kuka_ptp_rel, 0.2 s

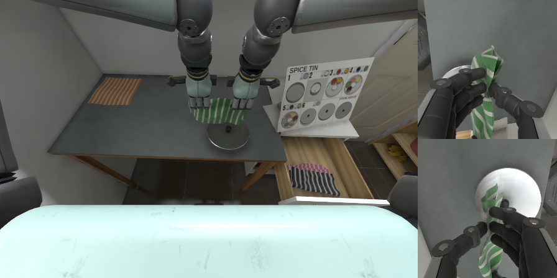R joints 127 28 -111 117 -72 11 -2, 516 -105 1003, 27 -1 -96, -96 0 -27, 0, tips 0 -8 144, 23 12 146, 0 9 146, -23 11 146. L joints 126 14 -111 108 -69 15 2, 523 37 1000, 25 0 -97, 97 0 25, 0, tips 0 10 145, 23 -11 146, 0 -8 145, -23 -11 147. Torso joints 662. Base. Head 0 58. Camera 124 8 1374, 53 0 -85, 0 -100 1

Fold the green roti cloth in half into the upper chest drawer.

R: PTP_REL {A1 0.05, A2 -0.18, A3 0.08, A4 0.03, A5 -0.07, A6 0.04, A7 0.19}
L: PTP_REL {A1 0.06, A2 0.23, A3 0.03, A4 0.27, A5 0.02, A6 -0.06, A7 0.06}
SET_base({forward -2.8, left -23.5, turn_left -0.02})
